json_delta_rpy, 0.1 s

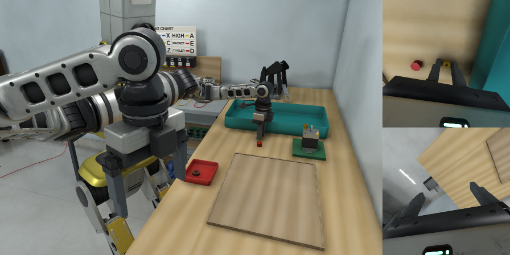R 462 -257 1099, 0 0 -100, 0 100 0, 110. L 215 530 816, 0 0 -100, -21 98 0, 26. Base. Camera 758 -473 1369, -63 65 -42, 73 68 -3

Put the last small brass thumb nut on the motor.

{"left": {"grip": 0.00}}
